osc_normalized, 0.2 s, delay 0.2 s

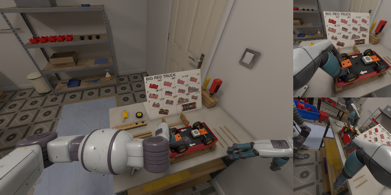R 406 -452 118, 0 0 -100, 34 94 0, 119, tips 18 -19 150, 31 140 150, 6 144 153. L 505 -123 123, 15 -53 -83, -96 -29 1, 14, tips 24 -34 153, 23 -82 155, 9 -55 80. Base. Camera 193 2 663, 76 2 -65, 2 -100 0

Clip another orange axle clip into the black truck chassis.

[0.000, 0.000, 0.000, 0.000, 0.000, 0.000, -1.00, 0.000, 0.000, 0.000, 0.000, 0.000, 0.000, 0.000, 0.000, 0.000, -0.001, 0.002, -0.013, -0.014, 0.059, -0.012, 1.00, 0.000, 0.000, 0.000, 0.000, 0.000, 0.000, 0.000, 0.000, 0.000, 0.000, 0.000, 0.000]
